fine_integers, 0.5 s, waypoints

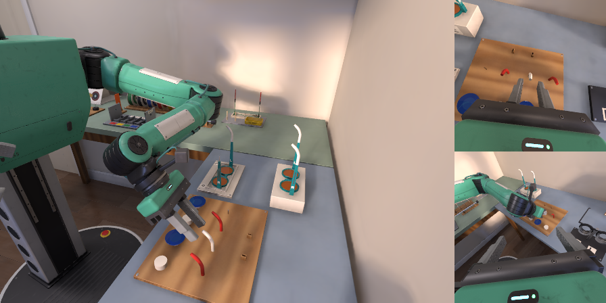R 434 -204 266, 44 73 -53, 84 -55 -5, 110. L 628 -15 65, 65 10 -76, 15 -99 0, 30. Base. Camera 839 -321 456, -37 80 -48, 90 43 2
43372,-20434,26598,-21062,-11063,-11379,11000,62834,-1500,6518,-28887,-2247,-10797,3039,0,0,0

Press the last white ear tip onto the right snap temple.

43392,-20446,26586,-21065,-11069,-11381,11000,66220,-733,2771,-28806,-2197,-10848,3039,8,1,0
